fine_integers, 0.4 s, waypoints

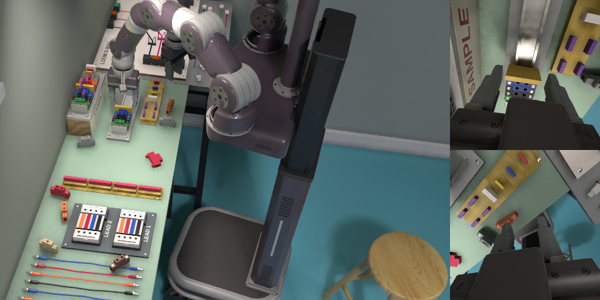R 345 -185 123, 0 0 -100, -34 -94 0, 37. L 464 -31 78, 0 0 -100, -98 -21 0, 65. Base. Camera -127 1296 1378, 12 -69 -72, -95 -28 11
34505,-18480,12310,-30910,5433,-28,3706,46432,-3087,7845,-24390,19793,3,6498,0,0,0

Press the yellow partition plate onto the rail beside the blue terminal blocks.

34539,-18491,12295,-30913,5434,-25,3706,46542,-3297,7934,-24380,19796,25,6498,-12,-9,-1
